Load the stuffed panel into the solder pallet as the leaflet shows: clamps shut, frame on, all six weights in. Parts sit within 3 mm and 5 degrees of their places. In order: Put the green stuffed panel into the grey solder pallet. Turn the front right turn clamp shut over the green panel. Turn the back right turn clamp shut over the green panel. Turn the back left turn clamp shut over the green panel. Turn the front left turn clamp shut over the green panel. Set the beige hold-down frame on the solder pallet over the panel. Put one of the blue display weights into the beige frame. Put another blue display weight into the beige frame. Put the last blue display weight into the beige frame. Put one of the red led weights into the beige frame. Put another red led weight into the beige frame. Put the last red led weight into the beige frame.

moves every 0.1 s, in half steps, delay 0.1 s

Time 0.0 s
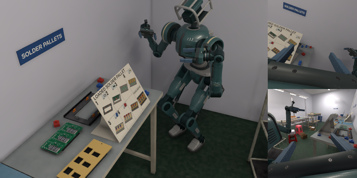C533 R521703746511506401403478487110e547767815 L567682622405507530529490595110e628751621

hold
R500496500 L500496500
R500488500e500488500 L500488500e500488500
R500478500e503478500 L500478500e502478501
R500468500e504466498 L500468500e500466503
R500458500e500458500 L500458500e500458500
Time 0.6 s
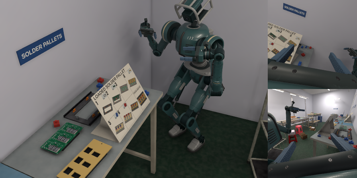C533 R521700746511506401403478487110e547764815 L567678622405507530529490595110e628748621

R500448500e492450503 L500448500e498448496
R500446500e490450505 L500446500e500448494
R500452500e496454502 L500452500e500452497
R500454500e497456500 L500454500e500454497
R500458500e501460498 L500458500e500458500
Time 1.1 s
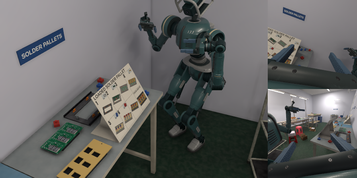C533 R521688746511506401403478487110e545752816 L567666622405507530529490595110e628736620

R500458500e501458498 L500458500e500458500
R500458500e501458498 L500458500e500458500
R500456500e500456500 L500456500e500458500
R500458500e500456500 L500458500e500458500
R500460500e503460500 L500462500e500460503
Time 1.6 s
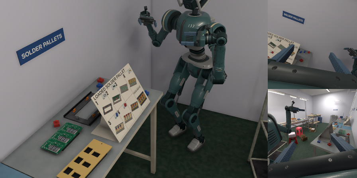C533 R521675746511506401403478487110e545740816 L567653622405507530529490595110e628724620

R500458500e500458500 L500458500e500458500
R500458500e500458500 L500458500e500458500
R500460500e503460500 L500460500e500460500
R500460500e501460498 L500460500e500460500
R500458500e501458498 L500458500e500458500
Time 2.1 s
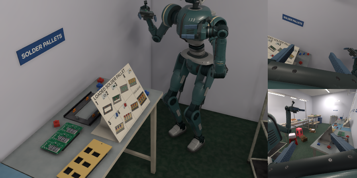C533 R521664746511506401403478487110e545729816 L567642622405507530529490595110e628713620

R500458500e501458498 L500458500e500458500
R500464500e507462498 L500462500e500462503
R500474500e514468493 L500472500e501472508
R500484500e510480495 L500484500e499482507
hold
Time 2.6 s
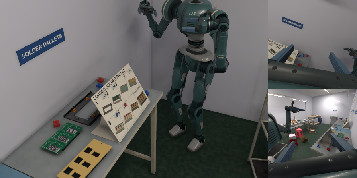C533 R521655746511506401403478487110e546719815 L567633622405507530529490595110e628703620

hold
R500498500
hold
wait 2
B501503500
B503506500
